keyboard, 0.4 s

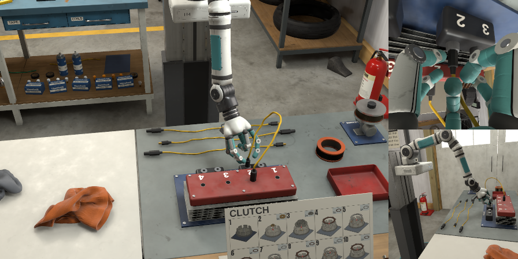R 191 1054 1210, 36 74 -57, 82 -54 -19, 35, tips 0 -31 147, 26 -8 108, 16 20 146, 12 -17 93, -24 -9 146. Base. Camera 1164, 0 61 79, 100 0 0

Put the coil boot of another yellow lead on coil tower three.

> a5 r2 w8 little 1 1 1
